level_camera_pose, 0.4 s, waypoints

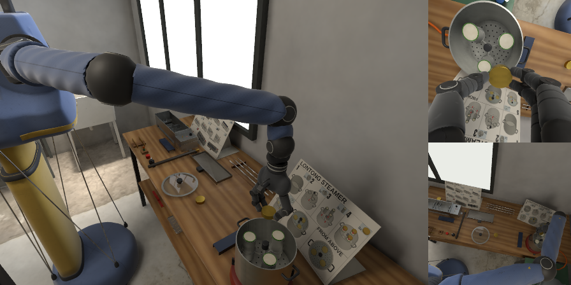R 181 626 591, -1 100 1, -66 -2 75, 41, tips 0 -32 176, 15 30 178, -15 31 178. Base. Camera 916, -1 51 86, 100 1 0
R545657398499600501434498575041t500500500i500500500m500500500 B500500500

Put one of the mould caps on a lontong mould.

R556661391500600500432500573026t500513497i500490497m500491498
